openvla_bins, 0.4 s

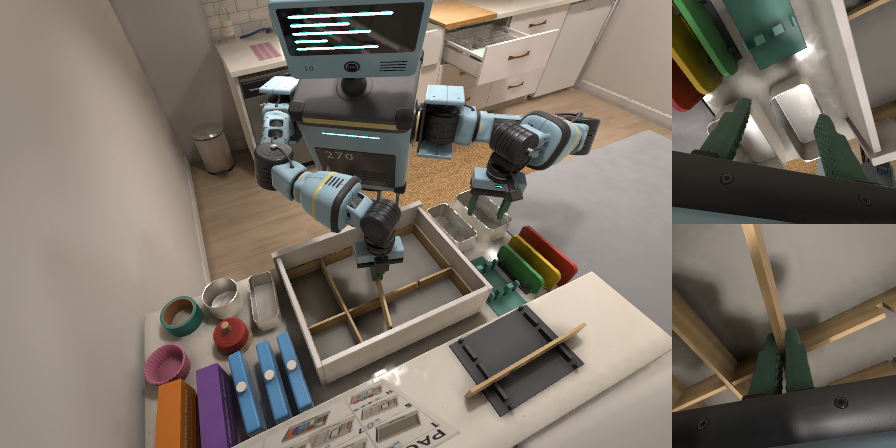R 107 133 832, 5 68 73, 99 -13 4, 5. L 388 -31 829, 6 68 73, -96 -15 22, 61. Base. Camera 802, -6 -68 -73

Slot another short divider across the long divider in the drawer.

128 129 128 126 98 96 0 128 128 128 128 128 128 141 128 128 128
